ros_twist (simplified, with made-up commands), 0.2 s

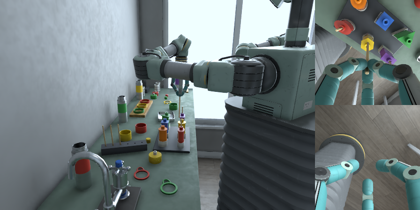R 416 -255 210, -1 0 -100, -38 -93 0, 31, tips 0 -24 147, 20 12 146, -20 12 146. L 477 127 260, -1 4 -100, 90 44 1, 2, tips 0 8 146, 8 -4 147, -8 -4 147. Base. Camera -372 778 546, 81 -50 -31, -53 -85 -2

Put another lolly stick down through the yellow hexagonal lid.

right_twist: {linear: {x: 0.000, y: -0.002, z: -0.001}, angular: {x: 0.00, y: 0.00, z: 0.00}}
right_gripper: {position: 0.030}
right_thumb: {thumb_x: 0.000, thumb_y: 0.000, thumb_z: 0.000}
right_index: {index_x: 0.000, index_y: 0.000, index_z: 0.000}
right_middle: {middle_x: 0.000, middle_y: 0.000, middle_z: 0.000}
left_twist: {linear: {x: -0.005, y: -0.029, z: -0.007}, angular: {x: 0.00, y: 0.00, z: 0.00}}
left_gripper: {position: 0.000}
left_thumb: {thumb_x: 0.000, thumb_y: 0.000, thumb_z: 0.000}
left_index: {index_x: 0.000, index_y: 0.000, index_z: 0.000}
left_middle: {middle_x: 0.000, middle_y: 0.000, middle_z: 0.000}
cmd_vel: {linear: {x: 0.000, y: 0.000}, angular: {z: 0.00}}
